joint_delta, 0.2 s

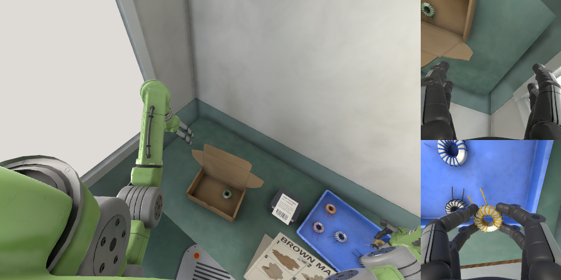R joints 57 20 35 25 29 -96 4, 359 -627 848, 0 0 -100, 85 -53 0, 26, tips 18 -27 144, 18 16 145, -18 20 144, -18 -27 146. L joints 13 -24 89 55 59 -145 -37, 489 283 1088, 13 1 -99, -13 99 -1, 126, tips 19 74 147, 18 -74 147, -18 -74 147, -18 74 147. Torso joints 830. Base. Camera 105 17 1667, 57 16 -81, 26 -96 0

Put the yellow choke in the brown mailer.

R498476527537523448524485t500528488i500458471m500461478r500550471 L501499498502500501498500t500499500i500500500m500501500r500499500 T501 B500500500
